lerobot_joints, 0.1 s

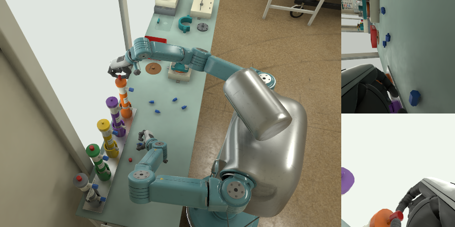R joints 92 18 -54 69 48 -84 29, 686 -128 304, 5 1 -100, 99 16 5, 4, tips 17 34 107, 18 59 109, 7 45 63. L joints 94 17 -127 101 1 -47 52, 549 20 32, 68 18 -71, -25 97 0, 14, tips 18 -27 107, 17 -68 108, 6 -44 74. Torso joints 258. Base. Camera 194 563 1254, 18 -52 -83, -93 -36 3
{"right_j1.pos": 91.9, "right_j2.pos": 18.1, "right_j3.pos": -53.8, "right_j4.pos": 68.5, "right_j5.pos": 48.0, "right_j6.pos": -83.6, "right_j7.pos": 29.3, "right_grip.pos": 4, "right_thumb_x.pos": 16.7, "right_thumb_y.pos": 33.6, "right_thumb_z.pos": 106.6, "right_index_x.pos": 18.5, "right_index_y.pos": 59.4, "right_index_z.pos": 108.7, "right_middle_x.pos": 6.6, "right_middle_y.pos": 44.9, "right_middle_z.pos": 62.7, "left_j1.pos": 94.4, "left_j2.pos": 17.3, "left_j3.pos": -127.1, "left_j4.pos": 100.8, "left_j5.pos": 0.6, "left_j6.pos": -46.5, "left_j7.pos": 51.5, "left_grip.pos": 14, "left_thumb_x.pos": 17.5, "left_thumb_y.pos": -26.7, "left_thumb_z.pos": 106.5, "left_index_x.pos": 17.3, "left_index_y.pos": -67.6, "left_index_z.pos": 108.2, "left_middle_x.pos": 6.2, "left_middle_y.pos": -43.5, "left_middle_z.pos": 74.3, "t1.pos": 258.2, "forward.pos": 0.0, "left.pos": 0.0, "turn_left.pos": 0.0}

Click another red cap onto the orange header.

{"right_j1.pos": 90.5, "right_j2.pos": 18.6, "right_j3.pos": -54.0, "right_j4.pos": 69.8, "right_j5.pos": 47.3, "right_j6.pos": -82.9, "right_j7.pos": 29.9, "right_grip.pos": 0, "right_thumb_x.pos": 20.6, "right_thumb_y.pos": 57.4, "right_thumb_z.pos": 89.6, "right_index_x.pos": 23.9, "right_index_y.pos": 35.5, "right_index_z.pos": 91.2, "right_middle_x.pos": 6.6, "right_middle_y.pos": 45.0, "right_middle_z.pos": 62.6, "left_j1.pos": 94.4, "left_j2.pos": 17.3, "left_j3.pos": -127.1, "left_j4.pos": 100.8, "left_j5.pos": 0.6, "left_j6.pos": -46.5, "left_j7.pos": 51.5, "left_grip.pos": 15, "left_thumb_x.pos": 17.2, "left_thumb_y.pos": -26.1, "left_thumb_z.pos": 106.5, "left_index_x.pos": 17.0, "left_index_y.pos": -68.2, "left_index_z.pos": 108.1, "left_middle_x.pos": 6.3, "left_middle_y.pos": -43.6, "left_middle_z.pos": 74.4, "t1.pos": 258.2, "forward.pos": 0.0, "left.pos": -0.1, "turn_left.pos": 0.0}
